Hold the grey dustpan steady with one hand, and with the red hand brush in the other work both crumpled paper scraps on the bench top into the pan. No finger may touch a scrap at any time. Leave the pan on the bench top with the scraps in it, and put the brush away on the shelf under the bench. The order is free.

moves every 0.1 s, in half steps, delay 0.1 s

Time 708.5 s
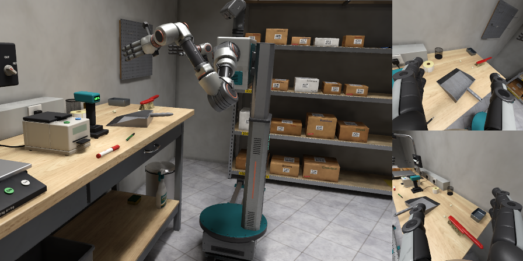C514 R465506816414512451450482585126t500425645i523574647m500574647r477574647e546574861 L434505642444533576576484563126t500576645i523426647m500426647r477426647e527547595

hold
B500500504
B500502513
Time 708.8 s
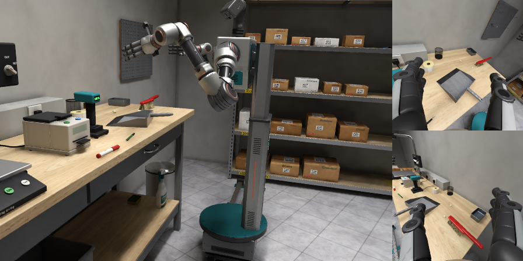C514 R465506815414512451449482584126t500425645i523574647m500574647r477574647e545574861 L434505642443533576576484563126t500576645i523426647m500426647r477426647e528547594

B500504526
B500505539
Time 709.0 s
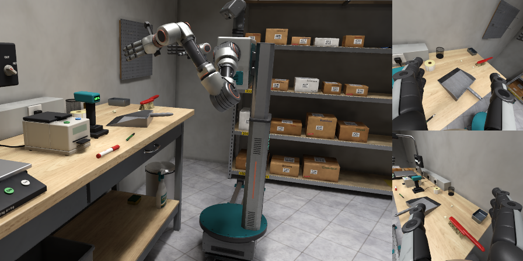C514 R462506811416512448446483583126t500425645i523574647m500574647r477574647e540574859 L437505637441533574573484566126t500576645i523426647m500426647r477426647e533547592

B500507550
B501508559
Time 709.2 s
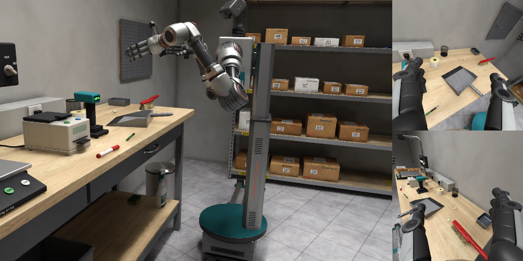C514 R456506801420512441440482578126t500425645i523574647m500574647r477574647e531574855 L445505626435533569568484571126t500576645i523426647m500426647r477426647e543547589

B502509566
B501510571
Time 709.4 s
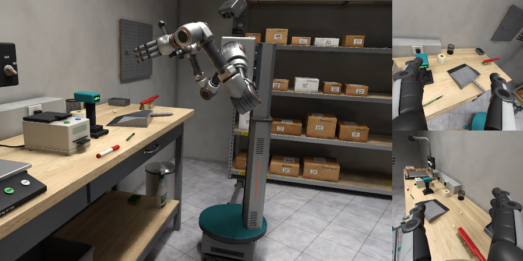C514 R449506788426512434433482572126t500425645i523574647m500574647r477574647e518574849 L456505612429533562561484578126t500576645i523426647m500426647r477426647e557547585

B502510573
B503510573
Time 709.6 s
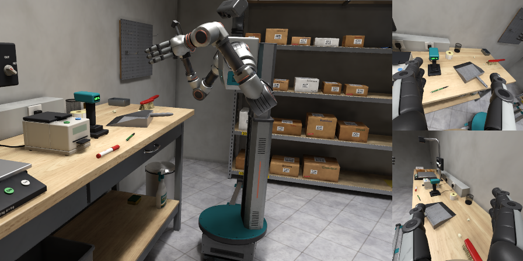C514 R443506771434512426425482564126t500425645i523574647m500574647r477574647e504574841 L470505598422533554551484584126t500576645i523426647m500426647r477426647e573547583

B503510571
B504508567
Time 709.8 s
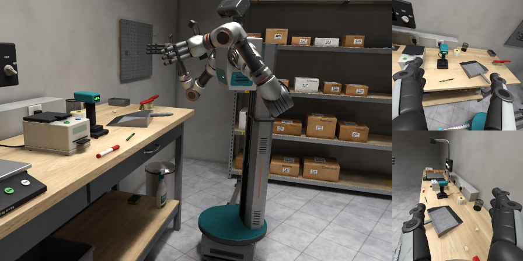C514 R438506755443512419418482555126t500425645i523574647m500574647r477574647e492574831 L484505585417533545542484590126t500576645i523426647m500426647r477426647e589547582

B503507560
B503506551
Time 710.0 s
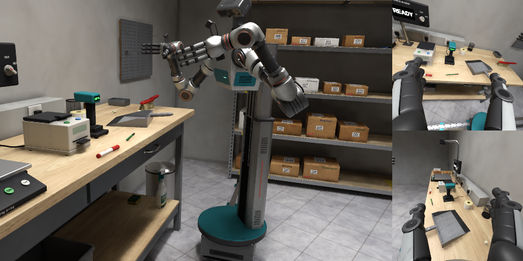C514 R435506741451512414413482547126t500425645i523574647m500574647r477574647e482574821 L498505576413533536533484593126t500576645i523426647m500426647r477426647e602547583

B503505540
B502503528
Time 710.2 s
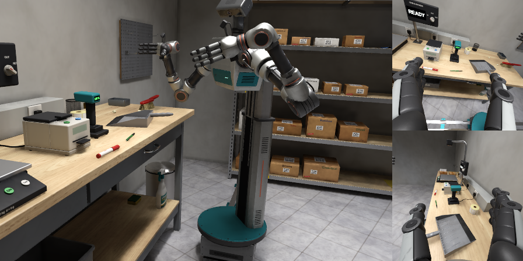C514 R435506731457512411411482541126t500425645i523574647m500574647r477574647e475574814 L508505571411533531527484595126t500576645i523426647m500426647r477426647e611547585

B502501515
hold
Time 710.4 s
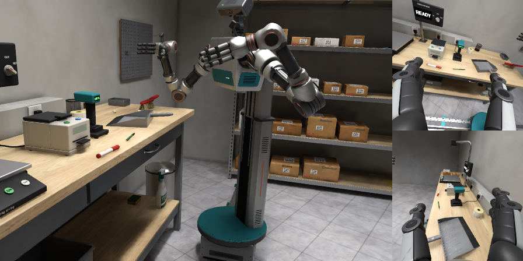C514 R434506727459512410409482539126t500425645i523574647m500574647r477574647e472574811 L511505569410533528524484596126t500576645i523426647m500426647r477426647e615547585

hold
hold
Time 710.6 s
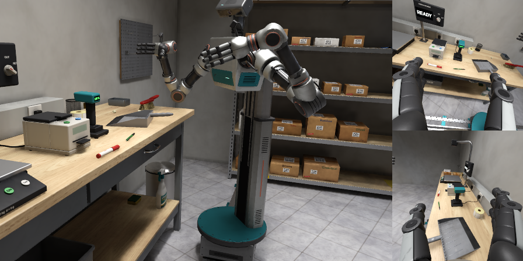C514 R434506727459512410409482539126t500425645i523574647m500574647r477574647e473574812 L511505569410533528524484596126t500576645i523426647m500426647r477426647e615547585

hold
hold
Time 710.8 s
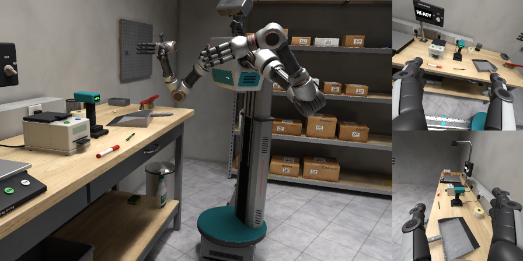C514 R434506728459512410410482539126t500425645i523574647m500574647r477574647e473574812 L511505569410533528524484596126t500576645i523426647m500426647r477426647e615547585

hold
hold
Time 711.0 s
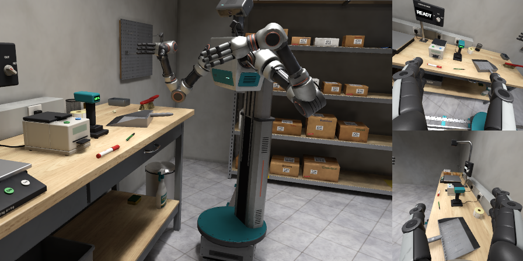C514 R434506727459512410410482539126t500425645i523574647m500574647r477574647e473574812 L511505569410533528524484596126t500576645i523426647m500426647r477426647e615547585

hold
hold
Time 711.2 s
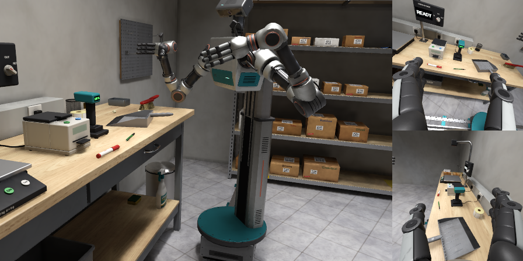C514 R434506727459512410410482539126t500425645i523574647m500574647r477574647e473574812 L511505569410533528524484596126t500576645i523426647m500426647r477426647e615547585

hold
Le492508499
Le471524499
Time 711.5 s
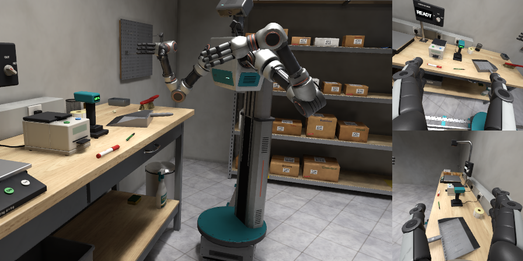C514 R434506727459512410409482539126t500425645i523574647m500574647r477574647e473574812 L511505569410533528524484596126t500576645i523426647m500426647r477426647e614548585

Le455534498
Le449536499
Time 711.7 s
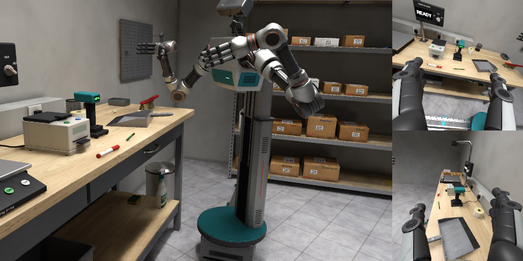C514 R434506727459512410410482539126t500425645i523574647m500574647r477574647e473574812 L511505569410533528524484596126t500576645i523426647m500426647r477426647e609552585

Le445534498
Le443532498
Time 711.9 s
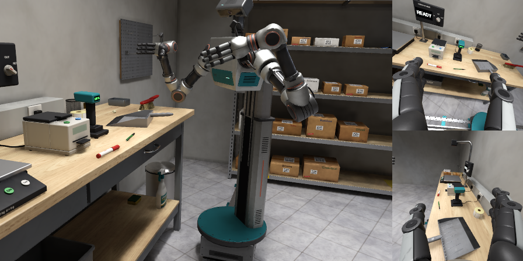C514 R434506727459512410410482539126t500425645i523574647m500574647r477574647e473574812 L511505569410533528524484596126t500576645i523426647m500426647r477426647e603556585

Le439530499
Le435528500
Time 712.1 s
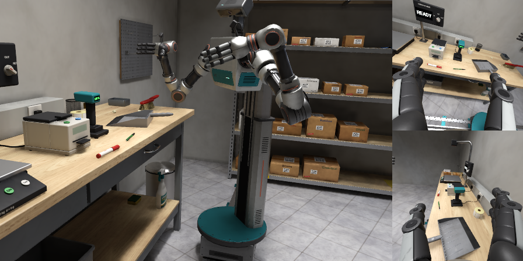C514 R434506727459512410410482539126t500425645i523574647m500574647r477574647e473574812 L511505569410533528524484596126t500576645i523426647m500426647r477426647e596559585

Rt500501500i500499500m500499500r500499500 L498500500t500498500i500502500m500502500r500502500e437524501
R497508509504500497500t500507500i500493500m500493500r500493500 L482508511500500498500t500493500i500507500m500507500r500507500e470512501
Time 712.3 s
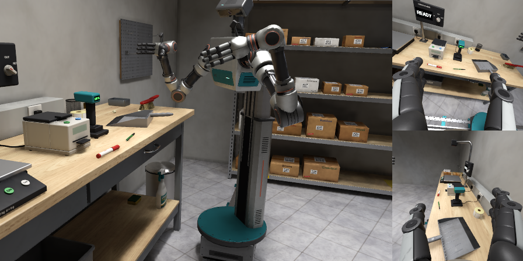C514 R434506727459512410410482539126t500425645i523574647m500574647r477574647e472574812 L511505569410532528524484596126t500576645i523426647m500426647r477426647e589562585

R498516521509500496500t500512500i500488500m500488500r500488500 L462516523499500496500t500488500i500512500m500512500r500512500
R498522533515500493500t500511500i500489500m500489500r500489500 L443526535499498494500t500489500i500511500m500511500r500511500
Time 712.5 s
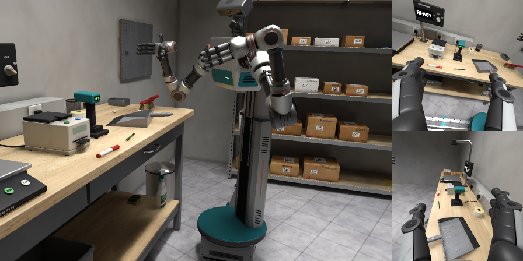C514 R434507728459515410409483538122t500429646i523569647m500569647r477569647e473573814 L508507571410533528524484596122t500571645i523431647m500431647r477431647e589562585

R495528540517500491500t500509499i500490499m500490499r500490499 L427532544499498492500t500491500i500511500m500511500r500511500
R492536544521500490500t500507499i500489499m500489499r500489499 L419534549499498492500t500493500i500511500m500511500r500511500
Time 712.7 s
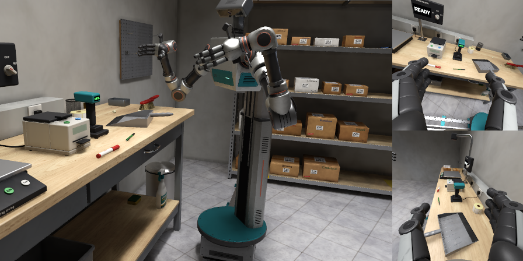C514 R434510733460521411409483537107t500436646i523561647m500561647r477561647e474571819 L501510575411536527523484596107t500564645i523439647m500439647r477439647e588563585

R492538548525500489500t500506500i500489500m500489500r500489500 L418536550499498494500t500494500i500511500m500511500r500511500
R493538550524500487500t500506500i500488500m500488500r500488500 L419536549499498494500t500494500i500511500m500511500r500511500
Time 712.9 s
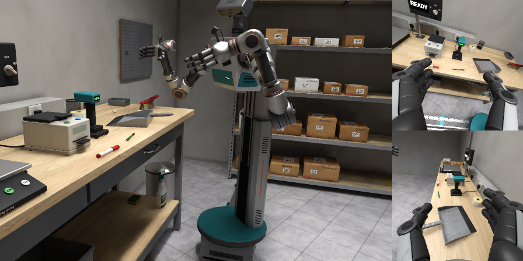C514 R432514738460530413408483536096t500440645i523554646m500554646r477554646e475569824 L492514580412539527522483596096t500560646i523446647m500446647r477446647e586562584

R495540550524500487500t500507500i500495500m500495500r500495500e515480540 L419536549499496492500t500493499i500511500m500511500r500511500e472494493
R494540548525500489500t500509500i500495500m500495500r500495500 L422536553499496492500t500492499i500511500m500511500r500511500
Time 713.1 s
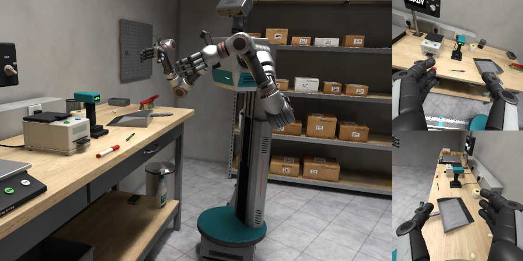C514 R432519743462539416407484534087t500443645i523547647m500547647r477547647e477567829 L483518585413542526521483596087t500557646i523452647m500452647r477452647e583561583

R492540548525502489500t500510500i500495500m500495500r500495500 L423538557499498492500t500491500i500504500m500504500r500504500
R493538550524502487500t500510499i500496500m500496500r500496500 L428540560499498492500t500490500i500505500m500505500r500505500e442510502
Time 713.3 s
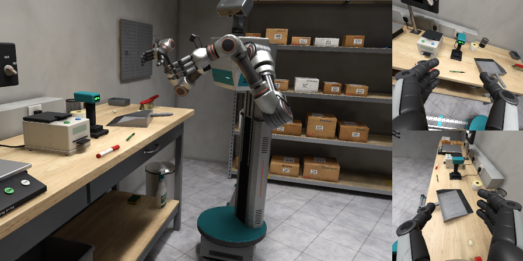C514 R431523749464548420407484533080t500448645i523546647m500546647r477546647e479564833 L474522591414545525519483597076t500552645i523459647m500459647r477459647e579560582

R493538550524500487500t500505500i500496500m500496500r500496500 L432540563499496492500t500490500i500504500m500504500r500504500e433520512
R492540548525500489500t500498500i500499500m500499500r500499500 L438542570499496492500t500495500i500500499m500500499r500500499e435516514
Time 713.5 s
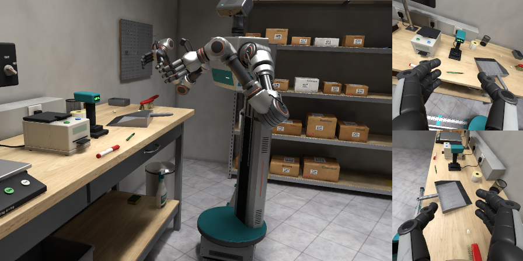C514 R430528754466557425406486532072t500453645i523543647m500543647r477543647e480561837 L466527598415548524518483597069t500547645i523460647m500460647r477460647e572562583

R494540548523500490500t500502500 L444544573496498491500t500494499i500505499m500505499r500505499e438516517
R494538548522500488500t500508500i500496500m500496500r500496500 L453544578498498490500t500500499i500501500m500501500r500501500
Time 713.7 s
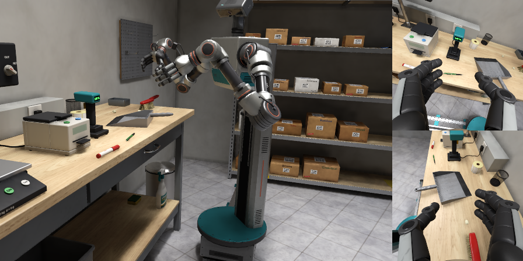C514 R429533760468565431406487531072t500453645i523542647m500542647r477542647e482559841 L459532606417551522516483597064t500543645i523461646m500461646r477462646e565564585

R492538548524500487500t500501500i500501500m500501500r500501500 L458544581498496490500t500499499
R493540550525500489500t500501500i500501500m500501500r500501500e516458542 L467544585498496488500t500486499i500506500m500506500r500506500
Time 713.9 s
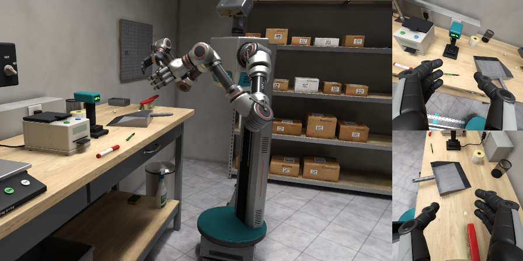C514 R429537765471572437405488530066t500457645i523540647m500540647r477540647e483556844 L454537614419554521514483598061t500542645i523463646m500463646r477463646e558567588

R493540550525502489500e521450547 L473544588498498488500t500499500i500500501m500500501r500500501
R494540548525502489500e515456536 L482544589498498490500t500499500i500499500m500499500r500499500
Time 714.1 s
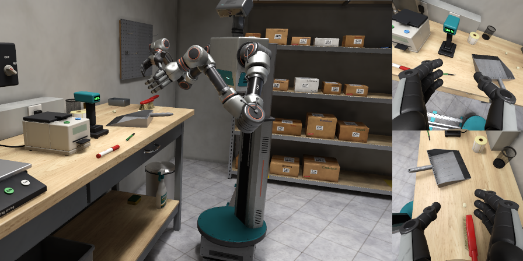C514 R428542771474579444405489529068t500456645i523542647m500542647r477542647e485551849 L450542624421558519512484598054t500537644i523466647m500466647r477466647e551569592

R494540548525500489500e514456532 L490544589498498490500
R494540548524500487500e513444536 L498542592498498488500
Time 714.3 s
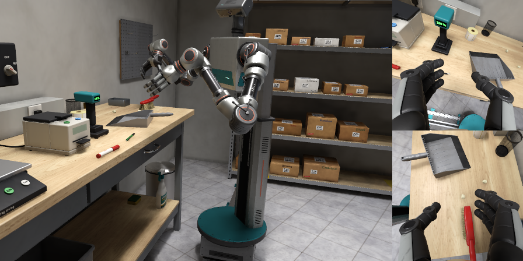C514 R427546777477584451405491528068t500456645i523542647m500542647r477542647e487546853 L448547634423561518511484598056t500538644i523464647m500464647r477464647e546572598

R492540548524500487500e510450531 L503540593498498488500
R492540548523500490500e506464519 L507542592498498488500
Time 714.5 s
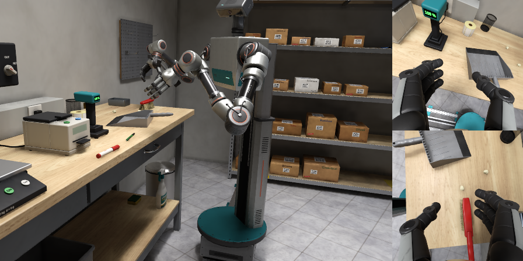C514 R426551782482590460404493527068t500456645i523542647m500542647r477542647e488540856 L448551644426565517509484598057t500538644i523463647m500463647r477463647e541575603

R492540548523502490500e503472514 L513542591498496490500
R492540548525502489500e501466514 L517540592498496490500
